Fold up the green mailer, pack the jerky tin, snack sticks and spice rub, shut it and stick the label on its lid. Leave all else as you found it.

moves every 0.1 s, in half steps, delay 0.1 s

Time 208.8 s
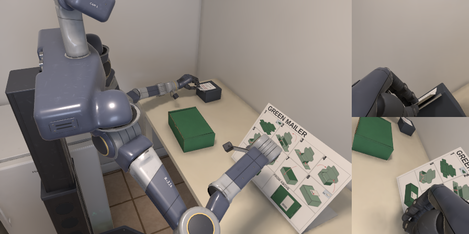C536 R566680417500600500523500597000t515542624i521551626m504549625r487551622l472585609e511641334 L533698600573557537449582475000t515461624i520450626m504450625r488453621l473451609e434675519

L493434496e473500508
L495422497e471494515
L496416499e469486523
L498436499e475486522
Rt501502499 L498470499
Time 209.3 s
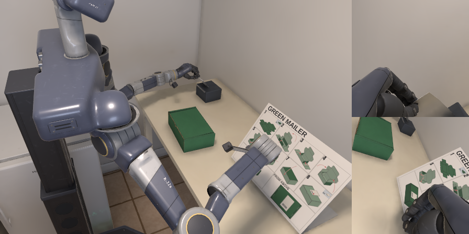C536 R565680417500600501523499597000t514542624i521551626m504549625r487551622l472585609e511641334 L532679600573557537449582475000t515460623i520450626m504450625r488454620l473451609e426674522

hold
hold
L501498489
L508486448500506500500
L516472402500512500500
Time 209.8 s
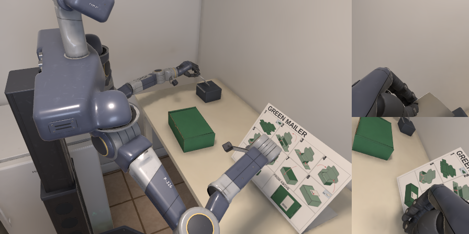C536 R565680417500600501523500597000t514541623i521551626m504549625r487551622l472585609e511642334 L532677598574557536448582475000t515460623i520450626m504450625r488454620l473451609e424673523

L518464382500514500500t502489496i500508496m500504498r500499500e453500495
L520464380500514500500e452486514
L522466381500514500500e454468536
L524466381499516498500e460444563
L522468379499516498500e473424579
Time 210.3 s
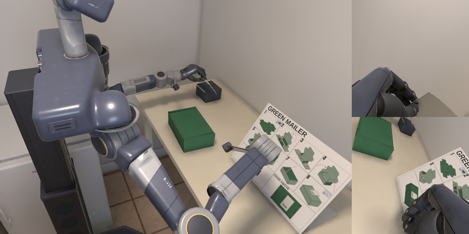C536 R565680417500600501523499597000t514541623i521551626m504549625r487551622l472585609e511641334 L538668566578557527446582482000t516460623i522449625m504449625r488453620l473451609e412671524

L519474378500516500500e494422573
L519476376499516502500e516438556
L521478376499516502500e532456541
L521480377500516500500e544468529
Rt501503500 L519482378500518500500t501493498i499508497r500499501e552478521
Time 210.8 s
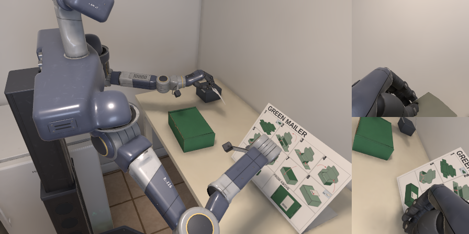C536 R565680417500600501523499597000t514541623i521551626m504549625r487551622l472585609e511642334 L544661532580557515444582489000t516460623i522449625m504449625r488453620l473451609e411654541

L519484376500518500500t501494498i499507497
L517488377500518500500t501495499i499507498
L517490377500518500500m500503498
Rt501502499 L517494377500518500500t501494498
L517498377500516500500
